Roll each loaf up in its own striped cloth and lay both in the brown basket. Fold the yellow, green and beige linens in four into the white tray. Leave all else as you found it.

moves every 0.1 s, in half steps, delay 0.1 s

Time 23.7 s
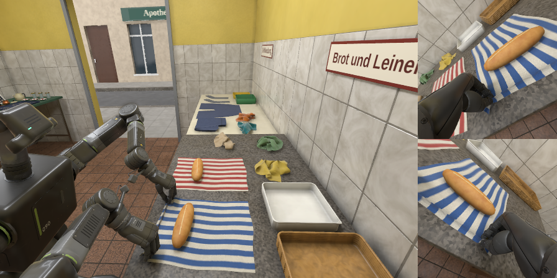C524 R449647363500600500600500495000t515537625i521550625m502549625r487547622l472549610e425591285 L452647419501600500400501505000t515455624i521445627m502451626r488453622l472452610e402576492

R498504498 L498504502
hold
L498506500
hold
hold
L498506502
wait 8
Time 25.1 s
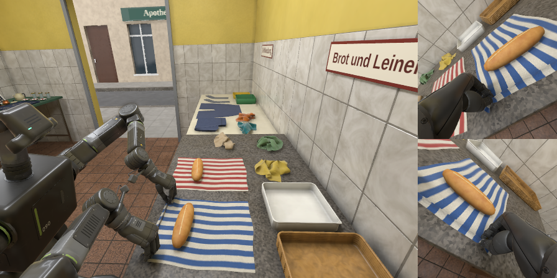C524 R449647363500600500600500495000t515537625i521550625m502549625r487547622l472549610e425591285 L453647419501600500400501505000t515454624i522445627m502451626r488453622l472452610e402576492

hold
R502494496 L500494500
R506482497 L504482500
R512466497 L512466499500500502500
R516456498 L516456500
R521456496 L520456498
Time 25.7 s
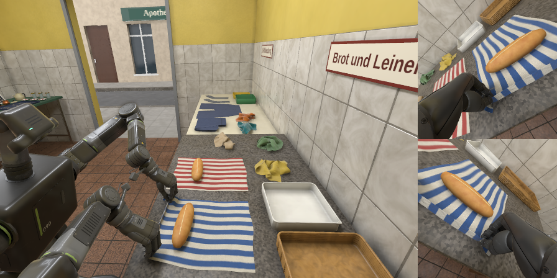C524 R451643363500600500600500495000t516538625i521550626m502548624r487547622l472549610e424588284 L455643419499600500400499505000t515454624i522444627m502451626r488453622l472452610e400573492

R525458497 L525458497502500500500
R531462495 L532462498
R537466496 L536466498
R541474494 L541474496
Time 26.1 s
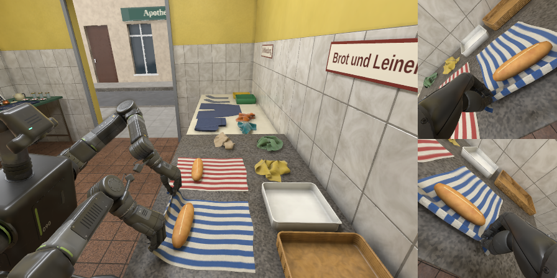C524 R457634362500600500600500495000t516538625i521550626m502548624r487547622l472549610e423585284 L461634419499600500400499505000t515454624i522444627m502451626r488453622l472452610e401569489

R541480494 L541480496
R533488496 L534488498e515506490
R522494498 L522492498
R510498499 L510496499
